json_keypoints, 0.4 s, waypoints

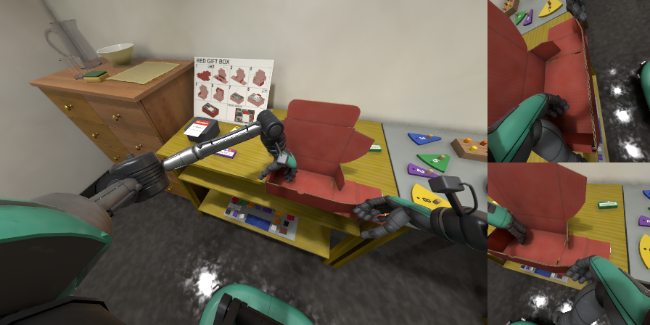R 423 -157 788, -27 57 -77, 94 -1 -34, 64, tips 15 8 124, 21 86 126, 4 86 125, -12 88 122, -27 89 109. L 513 91 755, -17 32 -93, -46 81 36, 89, tips 15 5 124, 21 -99 125, 4 -99 125, -13 -99 121, -28 -98 105. Base. Camera 167 33 1222, 60 30 -74, 37 -92 -8
{"right": {"points": [455.8, -226.1, 880.4, 383.7, -156.9, 801.9, 462.5, -157.9, 773.4], "thumb": [14.7, 7.5, 124.3], "index": [21.1, 86.2, 125.5], "middle": [3.9, 86.5, 125.3], "ring": [-12.0, 87.8, 121.8], "little": [-27.4, 89.0, 108.8]}, "left": {"points": [533.5, 53.1, 866.8, 487.8, 135.8, 774.9, 537.6, 47.2, 735.2], "thumb": [14.8, 5.2, 124.5], "index": [21.1, -99.4, 124.6], "middle": [3.8, -98.5, 124.8], "ring": [-12.7, -98.7, 121.3], "little": [-27.5, -98.5, 105.2]}, "base": [0.0, 0.0, 0.000]}

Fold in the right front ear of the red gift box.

{"right": {"points": [500.2, -183.8, 879.2, 427.7, -114.5, 800.9, 507.0, -115.4, 772.2], "thumb": [14.7, 8.1, 124.1], "index": [21.0, 86.9, 125.6], "middle": [4.0, 86.9, 125.3], "ring": [-12.0, 88.3, 121.8], "little": [-27.5, 89.5, 108.6]}, "left": {"points": [534.8, 52.1, 854.7, 485.6, 140.0, 767.7, 537.5, 47.9, 721.7], "thumb": [15.0, 4.2, 124.5], "index": [21.0, -102.9, 124.0], "middle": [2.9, -106.9, 125.2], "ring": [-12.6, -98.2, 121.4]}, "base": [-0.1, 0.0, 0.000]}
